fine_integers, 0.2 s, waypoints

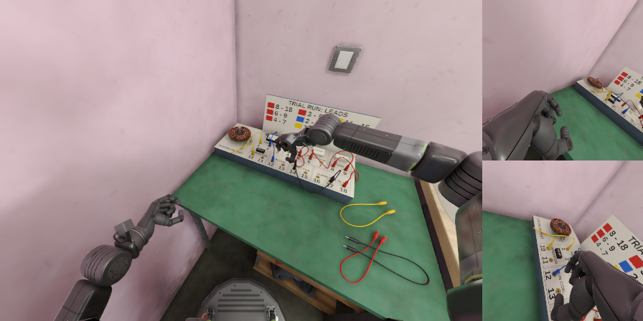R 557 -172 998, 0 9 -100, 92 40 3, 27, tips 16 17 107, 16 76 108, 6 43 74, -10 40 66, -21 39 59. L 343 196 961, 44 -77 -47, -87 -50 0, 11, tips 18 -28 106, 18 -66 108, 7 -43 74, -10 -40 66, -22 -39 59. Base. Head 0 45. Camera 74 0 1458, 70 0 -71, 0 -100 0
55664,-17233,99840,-16926,-25839,-1093,2723,1568,1742,10729,1605,7601,10810,599,4330,7397,-966,4035,6594,-2096,3941,5934,34338,19640,96126,20092,-11632,12125,1126,1751,-2845,10628,1755,-6610,10806,651,-4333,7393,-991,-3987,6617,-2154,-3936,5942,0,0,0,-8,7844

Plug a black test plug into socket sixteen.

52071,-19430,100144,-17629,-23103,-2916,1875,1668,2642,10429,1705,6801,10510,599,4329,7197,-966,4035,6394,-2095,3941,5734,34334,19614,96153,20094,-11624,12128,1108,1753,-2838,10629,1791,-6649,10779,650,-4335,7403,-994,-3980,6616,-2148,-3870,5934,-14,-7,-1,-19,7838
